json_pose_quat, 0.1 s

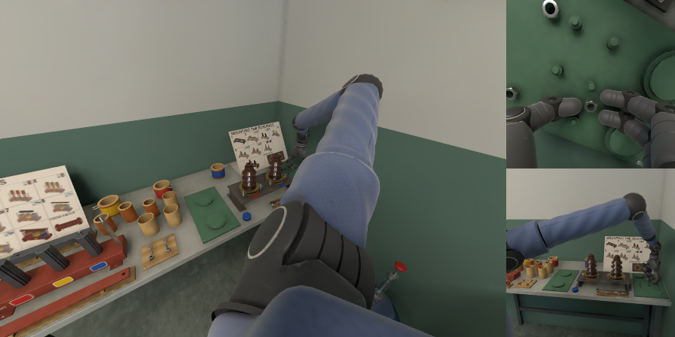R 179 -1131 2, 1 0 -100, 97 -23 1, 24, tips 0 -24 158, 15 22 160, -15 22 160. Base. Head -68 32. Camera 85 -94 640, 32 -78 -53, -93 -38 0
{"arm": {"position": [0.179, -1.131, 0.002], "rotation": [0.003, 0.785, 0.620, 0.002], "gripper": 0.024, "thumb": [0.000, -0.024, 0.158], "index": [0.015, 0.022, 0.160], "middle": [-0.015, 0.022, 0.160]}, "base": [0.000, 0.000, 0.000], "head": [-1.182, 0.557]}

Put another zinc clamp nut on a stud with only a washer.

{"arm": {"gripper": 0.022, "thumb": [0.000, -0.022, 0.158], "index": [0.015, 0.021, 0.160], "middle": [-0.015, 0.021, 0.160]}, "head": [-1.180, 0.558]}
